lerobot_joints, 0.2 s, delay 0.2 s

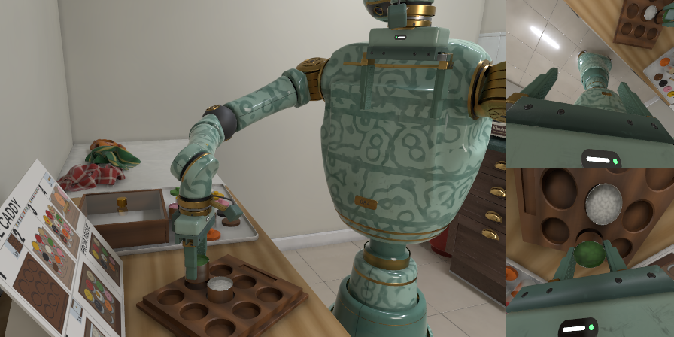R joints 74 22 -79 69 -142 102 -109, 556 -143 882, 0 -1 -100, 83 56 0, 49. L joints 127 41 -88 116 -100 122 -144, 357 151 1222, -1 -1 -100, 0 -100 1, 110. Torso joints 357. Base. Camera 988 446 1296, -68 -68 -27, -71 70 2
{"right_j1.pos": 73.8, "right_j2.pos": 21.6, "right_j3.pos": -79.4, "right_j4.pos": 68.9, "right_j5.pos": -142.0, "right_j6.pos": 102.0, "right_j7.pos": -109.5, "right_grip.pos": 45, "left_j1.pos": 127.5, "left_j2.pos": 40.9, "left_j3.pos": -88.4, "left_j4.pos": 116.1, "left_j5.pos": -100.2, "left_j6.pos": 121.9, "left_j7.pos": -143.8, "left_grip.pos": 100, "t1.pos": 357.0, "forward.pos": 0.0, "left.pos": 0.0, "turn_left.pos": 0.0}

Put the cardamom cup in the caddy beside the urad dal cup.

{"right_j1.pos": 72.0, "right_j2.pos": 20.7, "right_j3.pos": -79.5, "right_j4.pos": 66.6, "right_j5.pos": -142.2, "right_j6.pos": 99.3, "right_j7.pos": -109.4, "right_grip.pos": 36, "left_j1.pos": 127.5, "left_j2.pos": 40.9, "left_j3.pos": -88.4, "left_j4.pos": 116.1, "left_j5.pos": -100.2, "left_j6.pos": 121.9, "left_j7.pos": -143.8, "left_grip.pos": 100, "t1.pos": 357.0, "forward.pos": 0.0, "left.pos": 0.0, "turn_left.pos": 0.0}
